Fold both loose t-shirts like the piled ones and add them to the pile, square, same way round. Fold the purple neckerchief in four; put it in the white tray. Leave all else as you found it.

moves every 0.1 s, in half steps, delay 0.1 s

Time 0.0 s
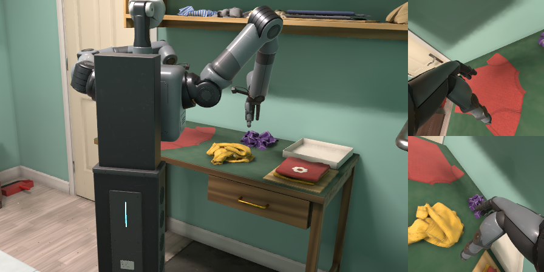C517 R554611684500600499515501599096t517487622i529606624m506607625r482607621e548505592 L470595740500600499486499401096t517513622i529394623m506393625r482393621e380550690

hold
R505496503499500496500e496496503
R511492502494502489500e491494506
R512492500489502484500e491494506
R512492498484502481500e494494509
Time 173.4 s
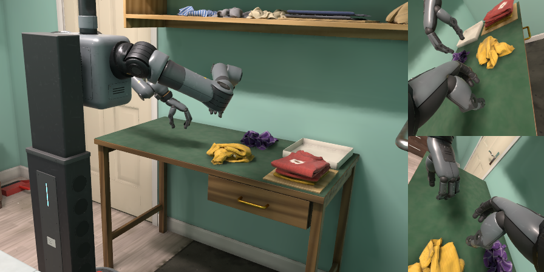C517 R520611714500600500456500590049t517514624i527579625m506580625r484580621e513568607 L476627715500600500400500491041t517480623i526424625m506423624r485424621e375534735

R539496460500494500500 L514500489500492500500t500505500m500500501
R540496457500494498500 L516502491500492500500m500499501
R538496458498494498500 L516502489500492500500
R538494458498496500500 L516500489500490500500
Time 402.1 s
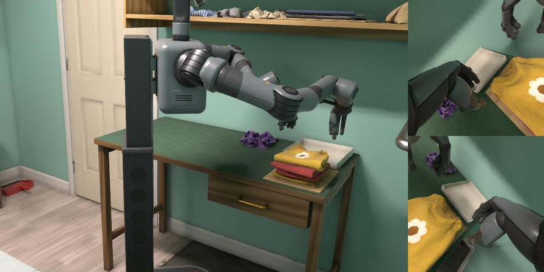C517 R632610638500600500528500596040t517518623i526575625m506575625r485575621e561562555 L589610667500600499423500437040t517482624i526425625m506425625r485425621e536546735

hold
R500500500
hold
hold
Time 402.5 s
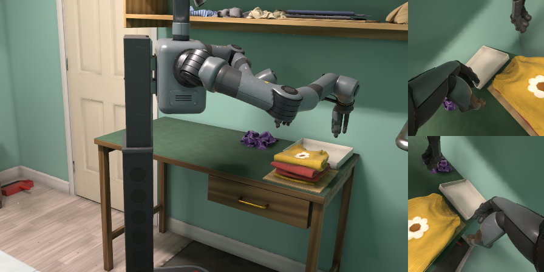C517 R633608634500600500531500595040t517518623i526575625m506575625r485575621e561561552 L586608666500600501425500434040t517482624i526425625m506425625r485425621e537545734

hold
L498498498
hold
L500500498
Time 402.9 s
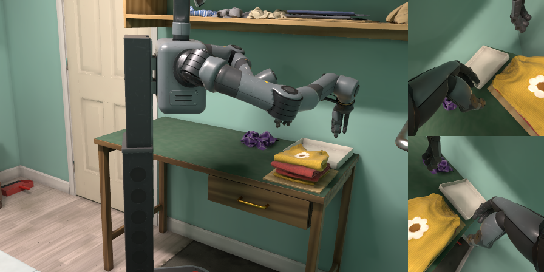C517 R633607635500600500531500595040t517518623i526575625m506575625r485575621e561561552 L586608666500600501425500434040t517482624i526425625m506425625r485425621e537545734

hold
L500500500
hold
B500500503
B500500514
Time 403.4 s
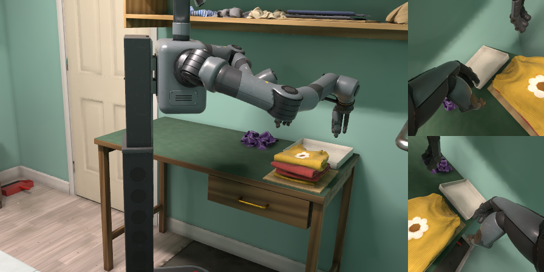C517 R633607635500600500531500595040t517518623i526575625m506575625r485575621e561561552 L586608666500600501425500434040t517482624i526425625m506425625r485425621e537546734

B500500531
R499500504 L499500504 B500500548
R498500509 L497500507498498498500 B500500561
B500500568
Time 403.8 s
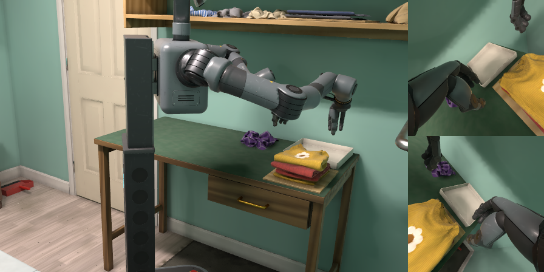C517 R632608647500600500524500597040t517518623i526575625m506575625r485575621e566561559 L583608674500600501430500428040t517482624i526425625m506425625r485425621e529545739

R499498504 L498500502 B500500572
B500500571
B500500568
B500500560
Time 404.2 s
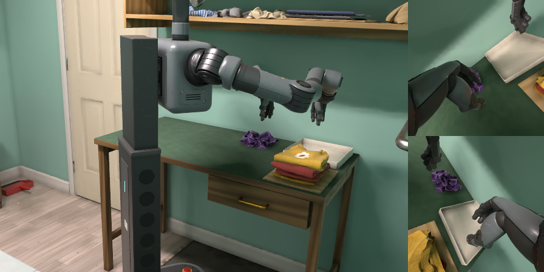C517 R624608682500600500503500600040t517518623i526575625m506575625r485575621e579561582 L571608698500600500447500415040t517482624i526425625m506425625r485425621e504546750

B500500549
B500500534
R501500496 B500500518
R503500493 L503498495
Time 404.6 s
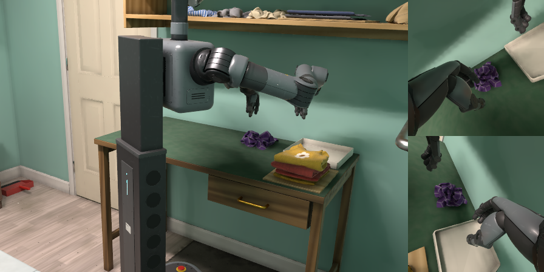C517 R615607705500600500488500599040t517518623i526575625m506575625r485575621e585561600 L559608713501600500461500408040t517482624i526425625m506425625r485425621e486546754

R505500493
hold
L500500500
hold
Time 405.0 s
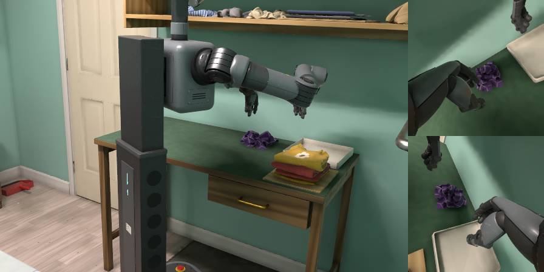C517 R615608705500600500487500599040t517518623i526575625m506575625r485575621e585561600 L559608713500600500461500408040t517482624i526425625m506425625r485425621e485546754

hold
hold
hold
R500504500 L500504500
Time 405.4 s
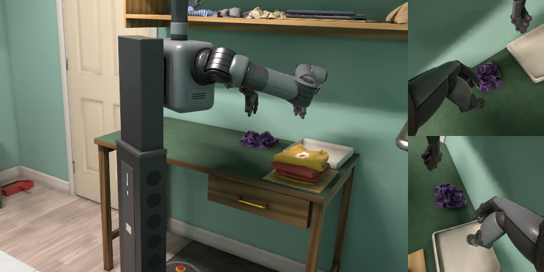C517 R615608706500600500487500599040t517518623i526575625m506575625r485575621e585561600 L559608713500600500461500408040t517482624i526425625m506425625r485425621e485546754

R500518500e500518500 L500518500e500518500
R500534500e500536500 L500534500e500536500
R500548500e500546500 L500546500e500546500
R500550500e500546500 L500550500e500546500
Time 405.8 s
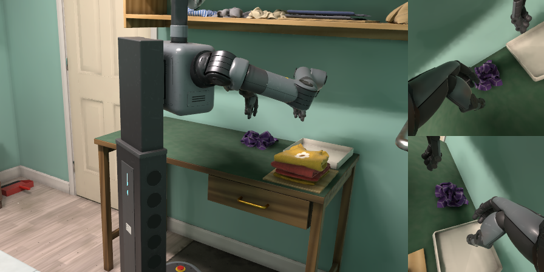C517 R615612705500600500487500599040t517518623i526575625m506575625r485575621e585565600 L559612713500600500461500408040t517482624i526425625m506425625r485425621e485550754

R500548500e500546500 L500550500e500546500
R500536500e500542500 L500538500e500542500
R500520500e502528500 L498522500e500528500
hold
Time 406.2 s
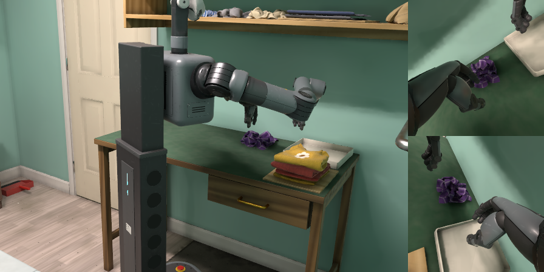C517 R615622706500600500487500599040t517518623i526575625m506575625r485575621e585575600 L559622713500600500461500408040t517482624i526425625m506425625r485425621e485559754

hold
hold
R498502500
L500500500
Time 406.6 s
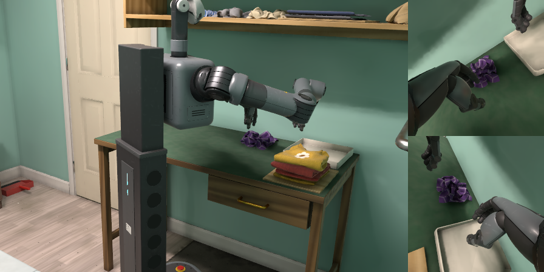C517 R615622706500600500487500599040t517518623i526575625m506575625r485575621e585576600 L559623713500600500461500408040t517482624i526425625m506425625r485425621e485561754

R496502503500508500500t500502500i500499500m500499500r500497500 L494500509500506500500
R491504506500520500500t500508499i500496499m500498499 L480500531500516500500
R484506511500530500500t500502500i500498500m500498500 L466500546500524500500
R480504514500534500500t500505500i500497500m500498500 L461500551500528500500
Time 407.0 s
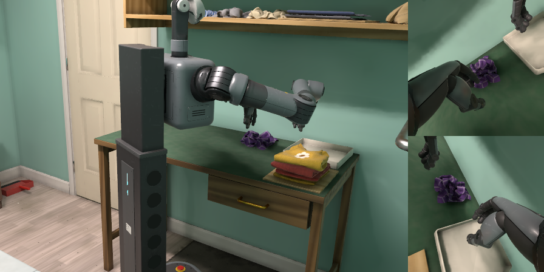C517 R614623706500600500494500600036t517521623i526574624m506574624r485573621e585577599 L557623716500600500456500410040t517482624i526425625m506425625r485425621e481560756

R480506514500534500500t501512498i499493499m500496499 L463500550500528500500
R484506513500534500500t500501500i500499500m500499500 L467500549500526500500
R484506511502534500500t500495500 L467502547500526500500e414466509
R484506511502534500500i500504501 L467500547500526500500
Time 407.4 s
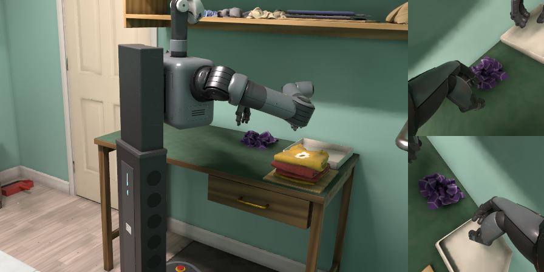C517 R610624709500600499519501598023t517530622i525568624m506571624r485572621e584579599 L549623727500600500439500421040t517482624i526425625m506425625r485425621e462555761

R482506512500534500500 L465500550500526500500
R482506514500534500500 L465500550500528502500
R484506513500534500500t500499501 L465500550500528502500
R484506513500534500500 L465500548500526500500
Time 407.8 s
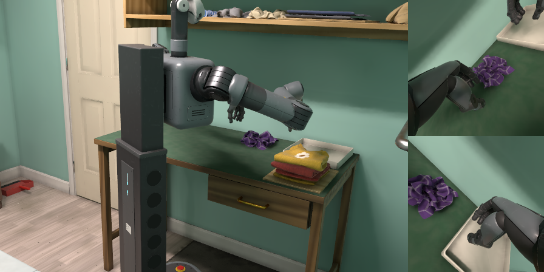C517 R607625712500600500543500590034t517522623i526572625m506572624r485572621e583583600 L542623737500600500424500435040t517482624i526425625m506425625r485425621e445548760

R484506513500532500500 L467502547500526500500
R482508512500532500500 L469502547500526500500
R480508512500534500500 L474502544498524500500t500498500i500501500m500501500r500502500
R476510515502536500500 L480500543500522500500t500492499i500504499m500502499
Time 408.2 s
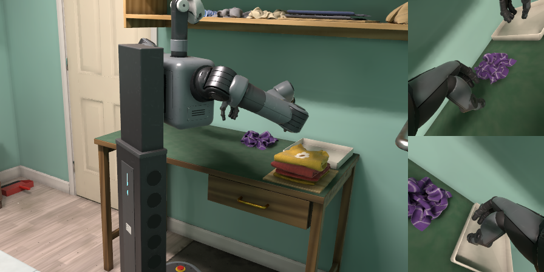C517 R603627715500600500564500577034t517521624i526572625m506572624r485572621e581586605 L535623748500600500413500451040t517482624i526425625m506425625r485425621e431542756

R475510517502536500500e487512535 L484500540500522500500t500497500i500502500m500503500r500502500
R473512518500536500500 L485502538500522500500t500496500i500502500m500502500
R473512518500536500500 L487504535500522500500t501491498i500505499m500503499
R471512518500536500500 L487504535500520500500t500502500i500501500m500501500
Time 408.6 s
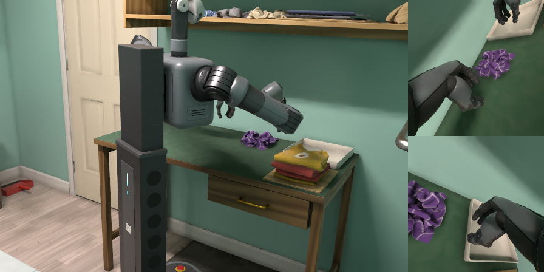C517 R598629718500600500582500557034t517521624i526572625m506572624r485572621e578589613 L531623756500600500406500467033t517477623i526427625m506428625r485427621e425539753

R471512518500536500500 L487504535500520500500
R471512516500536500500 L487504535500522502500m500499501
R471512516500536500500 L489502535500522502500
R471512518498538500500 L489502535500522500500
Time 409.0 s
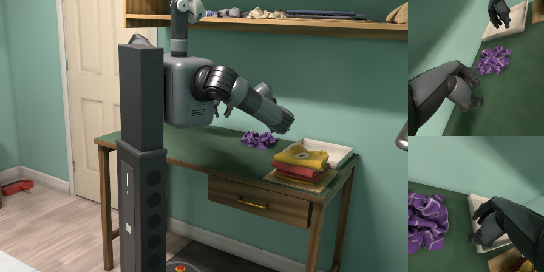C517 R592631722500600500595500533034t517521624i526572625m506572624r485572621e573593622 L528624764500600500402500482033t517478623i526429624m506428625r485427621e424537752

R471512518500536500500e469500551 L489502535500522500500
R471512518500536500500e469498549 L487504535500520500500
R473514516500536502500 L488502533500520500500
R475516515500536502500 L489502529500522500500
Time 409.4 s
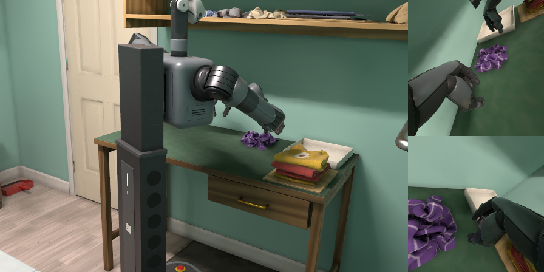C517 R585634726500600500600500505034t517521624i526572625m506572624r485572621e566593633 L526625772500600500400500497034t517479623i526428624m506428625r485427621e424537752

R476522515500534500500 L492502522500518500500
R476528515500528500500 L495502513
R478534513500524500500e468494533 L497500507500502502500
R480538510500522500500e474488532
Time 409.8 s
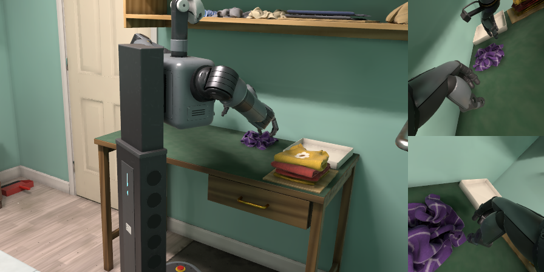C517 R580639729500600500598500481034t517521624i526572625m506572624r485572621e557594643 L524625777500600500400500509034t517479623i526428624m506428625r485427621e426537753

R485530507500518500500e480488524
R493514504 L500500500
hold
hold
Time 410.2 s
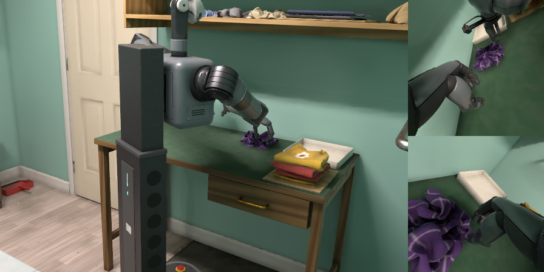C517 R577644731500600500595500468034t517521624i526572625m506572624r485572621e553592648 L524625777500600500400500509034t517479623i526428624m506428625r485427621e426537753

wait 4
L500500500
hold
L500500500
hold
R500502500
R502510498
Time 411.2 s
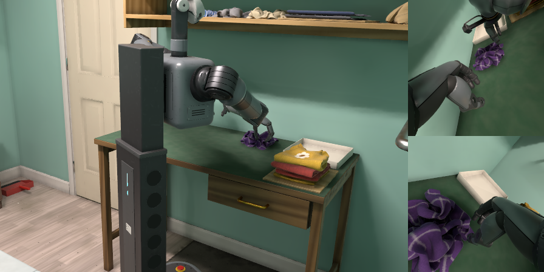C517 R577644731500600500595500469034t517521624i526572625m506572624r485572621e553592647 L524625777500600500400500509034t517479623i526428624m506428625r485427621e426537753

R505518497e504498499
R507522495e508496498
R507522495e508496498
R505524495e506498499
